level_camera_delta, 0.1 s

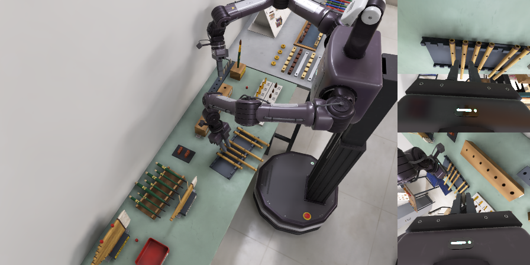R 75 1172 1099, 10 79 -60, -16 61 78, 10. L 98 1374 809, 35 90 -26, 60 0 80, 22. Base. Camera 2220, -2 84 55, 100 3 0

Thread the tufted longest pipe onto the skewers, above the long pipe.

R500500500500500500490 L501505500 B500500500
